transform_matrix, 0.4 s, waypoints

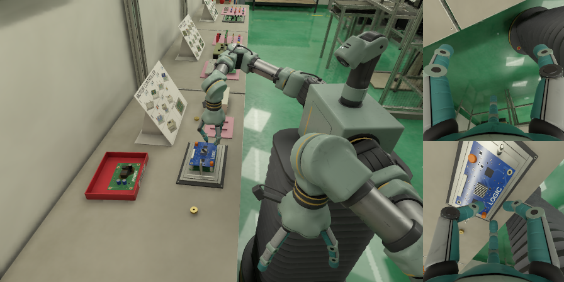R 429 -195 147, 0 0 -100, -98 17 0, 40, tips 0 -28 147, 24 14 147, -24 14 147. L 299 397 311, 0 0 -100, 0 -100 0, 142, tips 0 82 147, 71 -41 147, -71 -41 147. Base. Camera 492 703 823, -5 -79 -61, -100 5 1
right matrix: -0.173 -0.985 0.001 0.429 -0.985 0.173 0.002 -0.195 -0.002 -0.001 -1.000 0.147; gripper: 0.040; thumb: 0.000 -0.028 0.147; index: 0.024 0.014 0.147; middle: -0.024 0.014 0.147
left matrix: 1.000 0.000 -0.002 0.299 0.000 -1.000 -0.002 0.397 -0.002 0.002 -1.000 0.311; gripper: 0.142; thumb: 0.000 0.082 0.147; index: 0.071 -0.041 0.147; middle: -0.071 -0.041 0.147
base: 0.000 0.000 0.000

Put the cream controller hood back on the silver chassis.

right matrix: -0.173 -0.985 0.000 0.406 -0.985 0.173 0.000 -0.374 0.000 0.000 -1.000 0.144; index: 0.025 0.014 0.147; middle: -0.025 0.014 0.147
left matrix: 1.000 0.000 -0.002 0.299 0.000 -1.000 -0.002 0.396 -0.002 0.002 -1.000 0.311
